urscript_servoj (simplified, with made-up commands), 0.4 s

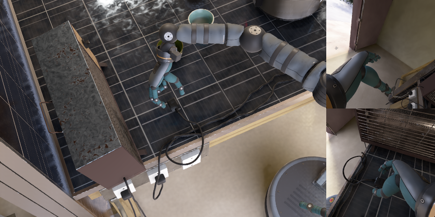R joints 94 91 -91 45 120 -83 -16, 324 -572 883, -7 54 -84, 91 -31 -27, 60, tips 15 9 124, 23 84 125, 6 84 125, -10 40 66, -21 39 60. L joints 83 31 -62 139 33 -98 140, 430 -19 1057, 47 -73 -49, -86 -51 -6, 96, tips 15 12 123, 21 -106 124, 4 -106 125, -13 -107 122, -28 -104 102. Torso joints 621. Camera 745 -59 2016, -29 -39 -88, -71 70 -8
right: servoj([1.6456, 1.5967, -1.5892, 0.7822, 2.0923, -1.4411, -0.2825])
right: rq_move(96)
right: set_thumb([0.015, 0.009, 0.124])
right: set_index([0.023, 0.084, 0.125])
right: set_middle([0.006, 0.084, 0.125])
right: set_ring([-0.010, 0.040, 0.066])
right: set_little([-0.021, 0.039, 0.060])
left: servoj([1.4401, 0.5461, -1.0800, 2.4215, 0.5833, -1.7141, 2.4389])
left: rq_move(0)
left: set_thumb([0.015, 0.012, 0.123])
left: set_index([0.021, -0.106, 0.124])
left: set_middle([0.004, -0.106, 0.125])
left: set_ring([-0.013, -0.107, 0.122])
left: set_little([-0.028, -0.104, 0.102])
set_torso([0.621])

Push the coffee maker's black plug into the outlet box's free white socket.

right: servoj([1.5900, 1.5690, -1.6339, 0.7325, 2.1650, -1.4043, -0.3334])
right: rq_move(124)
right: set_thumb([0.015, 0.014, 0.124])
right: set_index([0.023, 0.079, 0.125])
right: set_middle([0.006, 0.079, 0.125])
right: set_ring([-0.010, 0.040, 0.067])
